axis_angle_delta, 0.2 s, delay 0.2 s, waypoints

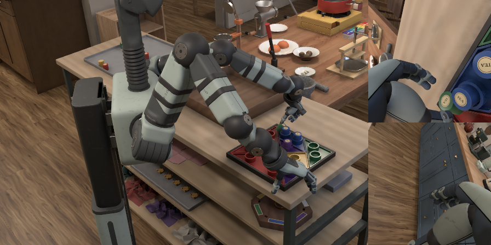R 433 -360 203, 0 0 -100, 100 0 0, 81, tips 13 -10 103, 18 89 104, 3 90 105, -11 90 102. L 585 172 71, -43 16 -89, -77 -57 28, 45, tips 13 -10 105, 20 -68 105, 6 -68 105, -9 -34 55. Base. Camera 109 -1292 1039, 5 85 -53, 99 -11 -9

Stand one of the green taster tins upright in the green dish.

right position: 0.0 0.1 0.0; rotation: -0.70 -0.70 0.11 0.2; thumb: 0.0 0.0 0.0; ring: 0.0 0.0 0.0
left position: -0.4 0.3 -0.9; rotation: -0.33 -0.42 -0.84 0.7; gripper: 4.5; thumb: 0.0 0.0 0.0; index: 0.0 0.0 0.1; middle: 0.0 0.0 0.0; ring: 0.0 0.0 -0.1
base: 0.0 0.0 0.0
